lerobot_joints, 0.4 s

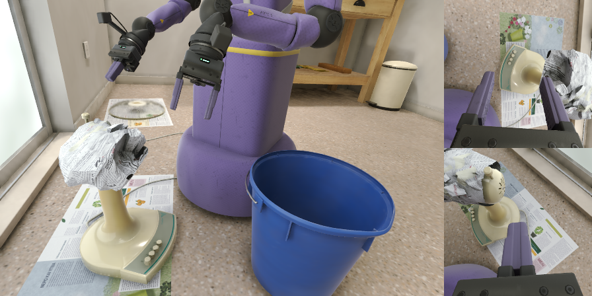R joints -24 22 8 115 -144 19 -16, 307 -238 399, 77 11 -63, 13 -99 -1, 0. L joints 21 18 -42 111 -12 -80 -97, 376 78 400, 49 7 -87, 55 -80 24, 52. Torso joints 9. Camera 712 336 534, -78 -44 -45, -52 85 7
{"right_j1.pos": -24.2, "right_j2.pos": 22.0, "right_j3.pos": 8.1, "right_j4.pos": 114.7, "right_j5.pos": -143.5, "right_j6.pos": 18.8, "right_j7.pos": -16.5, "right_grip.pos": 0, "left_j1.pos": 20.8, "left_j2.pos": 17.6, "left_j3.pos": -41.6, "left_j4.pos": 111.4, "left_j5.pos": -11.8, "left_j6.pos": -80.1, "left_j7.pos": -96.6, "left_grip.pos": 76, "t1.pos": 8.8}

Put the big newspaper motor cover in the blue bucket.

{"right_j1.pos": -24.3, "right_j2.pos": 22.0, "right_j3.pos": 8.1, "right_j4.pos": 114.7, "right_j5.pos": -143.4, "right_j6.pos": 18.7, "right_j7.pos": -16.5, "right_grip.pos": 0, "left_j1.pos": 33.6, "left_j2.pos": 5.5, "left_j3.pos": -51.7, "left_j4.pos": 96.2, "left_j5.pos": -12.7, "left_j6.pos": -79.1, "left_j7.pos": -104.5, "left_grip.pos": 76, "t1.pos": 8.8}
